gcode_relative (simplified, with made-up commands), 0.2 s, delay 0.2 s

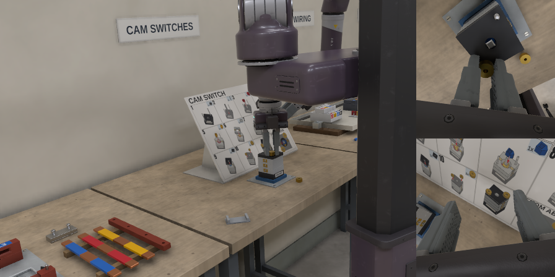R 453 -130 161, 40 62 -67, 84 -54 1, 66. L 303 17 102, 0 0 -100, -45 -89 0, 18. Base. Camera -690 713 466, 87 -43 -25, -46 -89 -8

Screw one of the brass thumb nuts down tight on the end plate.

T2 G91 G1 X0.5 Y0.7 Z0.0 A0.0 B0.0 C24.9 S32.7
